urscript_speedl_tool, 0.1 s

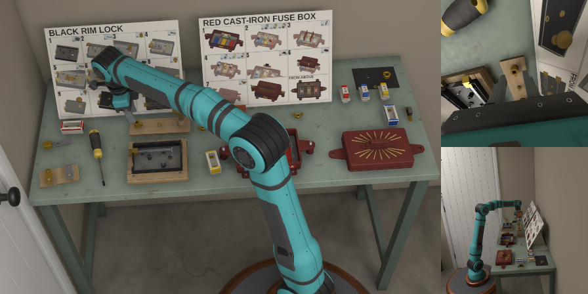R -336 1449 1288, 14 99 1, -3 0 100, 34. Camera 1521, -3 78 62, 100 4 0

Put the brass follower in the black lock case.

speedl(in_tool([0.001, -0.004, 0.081, 0.00, -0.01, -0.10]), a=5)
rq_move(176)
